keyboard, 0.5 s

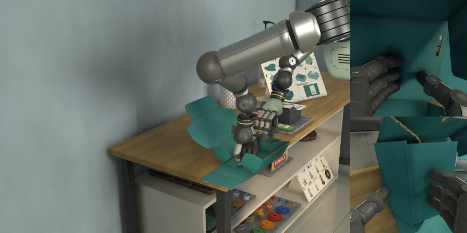R 334 644 1646, -36 83 -43, -53 -56 -63, 57, tips 0 -38 145, 23 38 147, 0 37 146, -23 37 146. L 228 703 1530, -4 100 3, -64 0 -77, 23, tips 0 20 143, 23 -18 144, 0 -20 145, -23 -19 146. Base. Camera 1473, -1 32 95, 100 4 0

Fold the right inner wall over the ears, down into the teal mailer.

R> d5 r1 w5 i2 l1 x3 index 0 -2 -1 middle 0 -1 0 L> x2
